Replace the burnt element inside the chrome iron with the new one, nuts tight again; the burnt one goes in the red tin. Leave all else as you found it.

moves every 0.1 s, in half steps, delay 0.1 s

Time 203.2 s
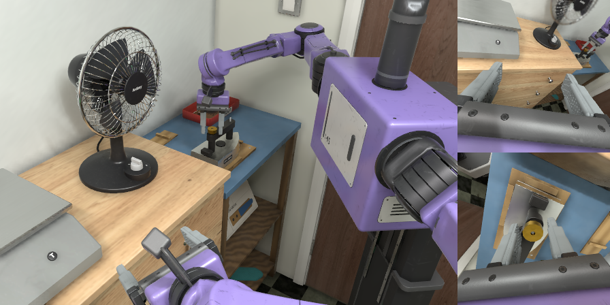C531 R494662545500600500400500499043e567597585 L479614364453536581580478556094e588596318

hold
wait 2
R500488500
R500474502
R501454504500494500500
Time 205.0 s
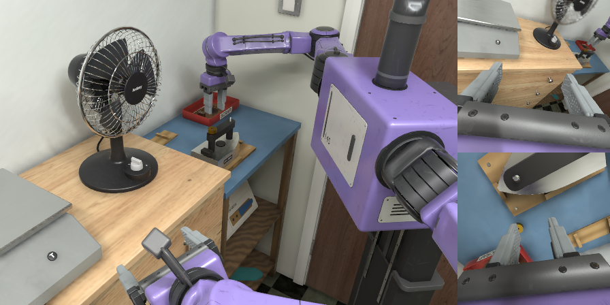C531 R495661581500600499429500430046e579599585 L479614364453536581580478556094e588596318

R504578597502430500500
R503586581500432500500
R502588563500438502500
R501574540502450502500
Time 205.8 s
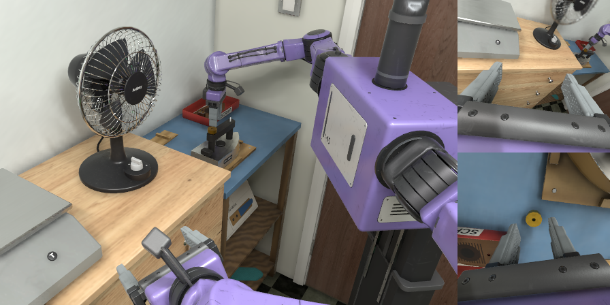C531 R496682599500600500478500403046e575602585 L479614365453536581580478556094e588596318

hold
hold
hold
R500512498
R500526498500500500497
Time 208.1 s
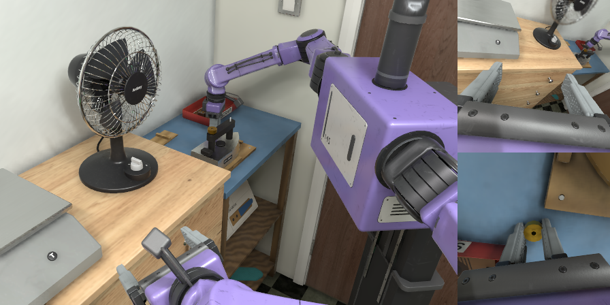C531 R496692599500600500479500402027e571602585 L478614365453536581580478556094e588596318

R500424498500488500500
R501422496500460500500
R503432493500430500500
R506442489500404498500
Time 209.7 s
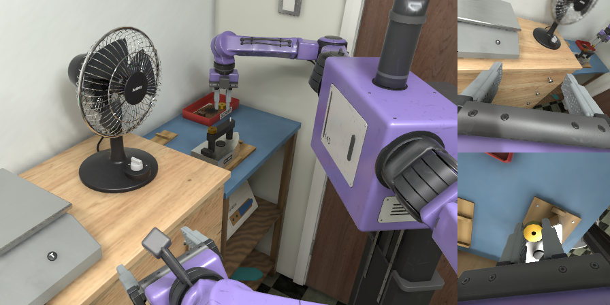C531 R502660587500600500599500515027e586605583 L479614365454536581580478556094e588596318

R517464462500382500500e511522494
R519466462500384500500
R519466462500384500500
R519468462500382500500
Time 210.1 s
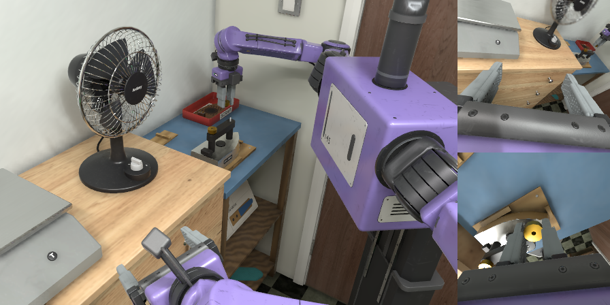C531 R505655581500600500571500570027e588608582 L479614365454536581580478556094e588596318

R519468460500382500500
R519470460500382500500
R519474458500384500500
R521482459500388500500
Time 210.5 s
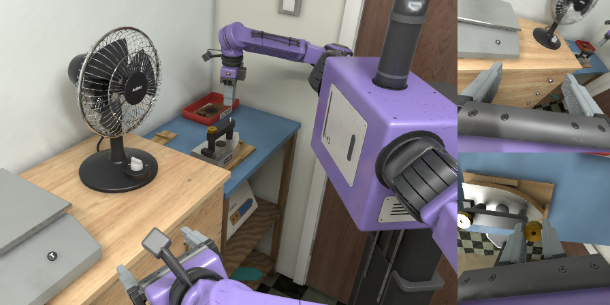C531 R508650575500600500516500599027e590611581 L479614365454536581580478556094e588596318

R519492462500396500500
R515502471500414500500
R509508482500438498500
R502508491500462498500
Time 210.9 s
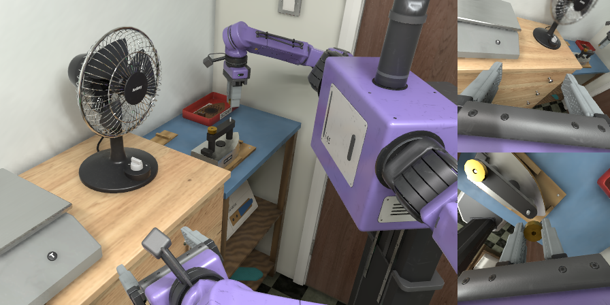C531 R510649569500600500463500593027e591614580 L479614364453536581580478556094e588596318

hold
hold
hold
R502500500
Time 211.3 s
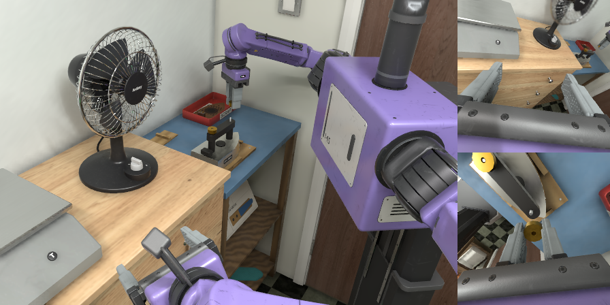C531 R510649568500600500452500588027e591615580 L478614365453536581580478556094e588596318

hold
R500502500
R497512496
R492526491e493518497
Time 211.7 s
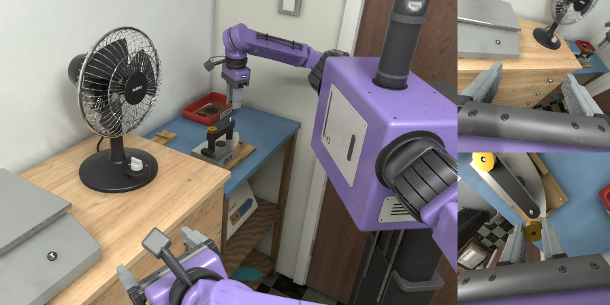C531 R511650568500600500452500588027e591615580 L479614364453536581580478556094e588596318

R492542489e495524495
R490550490
R495546493500500502500
R497538496
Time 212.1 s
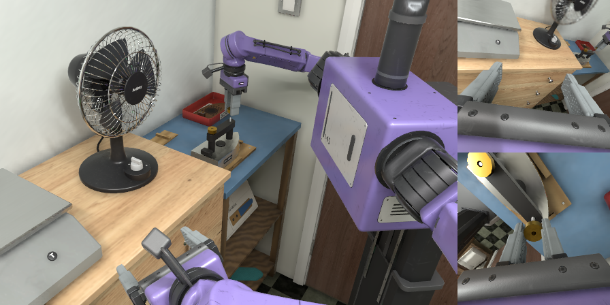C531 R509656567501600500452501588027e590618580 L479614364453536581580478556094e588596318

R500528498
R500522498
R500516500
hold
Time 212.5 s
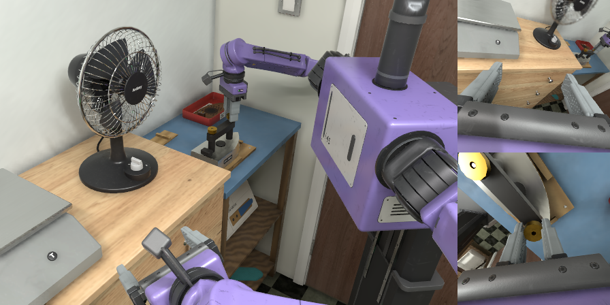C531 R509660566500600500452500588027e591620579 L479614364453536581580478556094e588596318

R500504500
hold
hold
R500502500500546500500
R500502500500592500500
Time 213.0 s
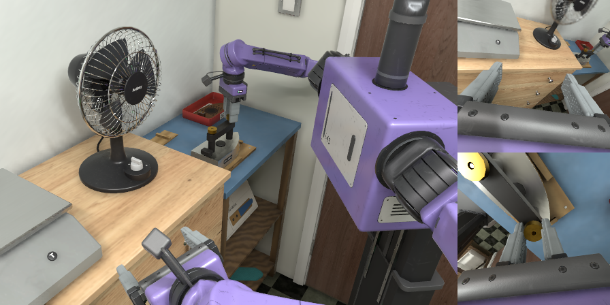C531 R509661566500600500452500588027e591621579 L479614364453536581580478556094e588596318

R500502500500632500500
R500502500500648500500e501470508
R500502500500656500500
R500502500500658500500
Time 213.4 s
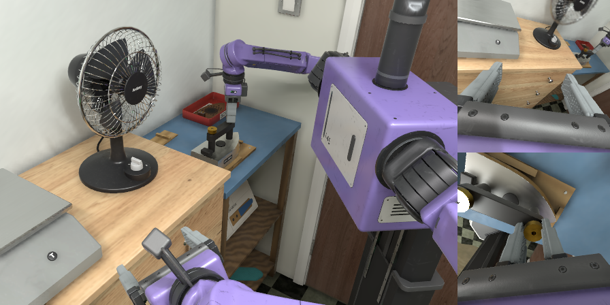C531 R509661566500600500505500600027e591616580 L479614364453536581580478556094e588596318

R500502500500658500500
R500502500500658500500
R500502500498656500500
R500502500498656500500e501474504
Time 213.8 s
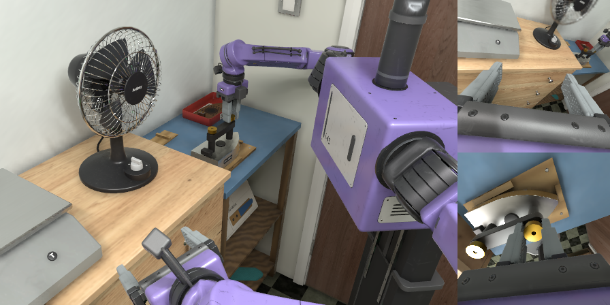C531 R509661566500600500578500563027e591611581 L479614364453536581580478556094e588596318

R500502500498656500500
R500502500498658500500
R500502500498658500500
R500502500500658500500
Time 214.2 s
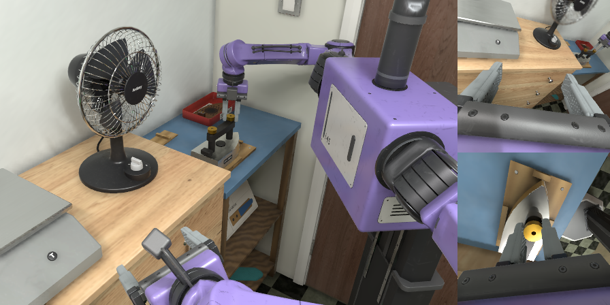C531 R509661566500600500599500485027e591607582 L479614364453536581580478556094e588596318

R500502500500656500500
R500502500500656500500e500480502
R500502500500656500500
R500502500500656500500
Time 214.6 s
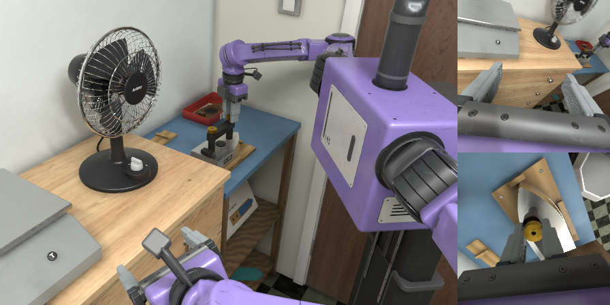C531 R509661566500600500555500417027e591602582 L479614364453536581580478556094e588596318

R502502500500658500500
R502502500500658500500
R502502500500658500500
R502502500498656500500
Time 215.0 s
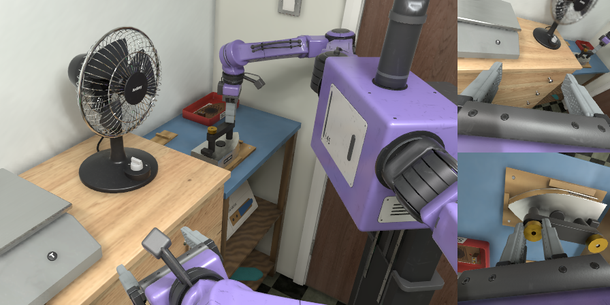C531 R509661566500600500475500403027e591599582 L479614364453536581580478556094e588596318

R502502500500656500500
R500502500500656500500
R500502500500652500500
R500502500500642500500
